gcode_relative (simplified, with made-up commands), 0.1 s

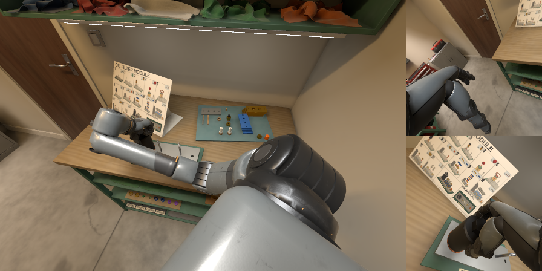R 590 -214 119, 0 0 -100, 39 -92 0, 56, tips 11 10 123, 27 83 125, 6 81 124, -14 43 57. L 539 272 256, 0 0 -100, -100 0 0, 96, tips 17 13 122, 29 -106 123, 6 -107 125, -18 -107 121. Base. Head -48 48. Camera 99 -60 623, 45 -50 -74, -74 -67 0

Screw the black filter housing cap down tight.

T1 G91 G1 X1.0 Y-1.1 Z0.6 A0.1 B-0.1 C-6.8 S42.2
M100 (base) 0.2 0.0 0.1
